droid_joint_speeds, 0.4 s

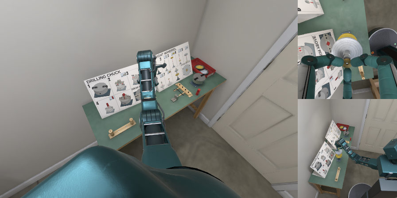R joints -52 49 79 -11 -89 -166, 451 441 277, 0 0 -100, -82 -57 0, 18, tips 0 -18 136, 15 8 135, -15 8 135. Torso joints 717. Base. Head 46 52. Camera 82 55 825, 42 44 -79, 72 -69 0

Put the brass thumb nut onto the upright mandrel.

[0.00, -0.03, -0.03, 0.00, 0.05, 0.01, 0.98, 0.000, 0.000, 0.000, 0.000, 0.000, 0.000, 0.000, 0.000, 0.000, 0.000, 0.000, 0.000, 0.000, 0.00, 0.00]
